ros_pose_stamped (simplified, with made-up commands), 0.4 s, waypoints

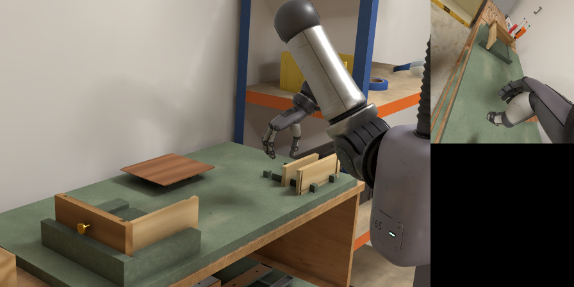R 87 -476 156, 1 1 -100, 100 -6 1, 36, tips 12 14 105, 17 64 105, 3 63 105, -11 64 102. Base. Camera 737 798 612, -33 -90 -30, -94 34 4
pose: {position: {x: 0.0874, y: -0.4756, z: 0.1558}, orientation: {x: -0.727, y: -0.687, z: -0.009, w: 0.001}}
gripper: {position: 0.0365}
thumb: {thumb_x: 0.0120, thumb_y: 0.0144, thumb_z: 0.1045}
index: {index_x: 0.0174, index_y: 0.0637, index_z: 0.1052}
middle: {middle_x: 0.0031, middle_y: 0.0633, middle_z: 0.1054}
ring: {ring_x: -0.0107, ring_y: 0.0641, ring_z: 0.1021}
base: {forward: 0.0000, left: 0.0000, turn_left: 0.000}

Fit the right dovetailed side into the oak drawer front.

pose: {position: {x: -0.0165, y: -0.5314, z: 0.1388}, orientation: {x: -0.906, y: -0.422, z: -0.001, w: 0.002}}
gripper: {position: 0.0366}
thumb: {thumb_x: 0.0121, thumb_y: 0.0145, thumb_z: 0.1045}
index: {index_x: 0.0174, index_y: 0.0637, index_z: 0.1051}
middle: {middle_x: 0.0032, middle_y: 0.0631, middle_z: 0.1054}
ring: {ring_x: -0.0107, ring_y: 0.0642, ring_z: 0.1021}
base: {forward: 0.0000, left: -0.0001, turn_left: 0.000}
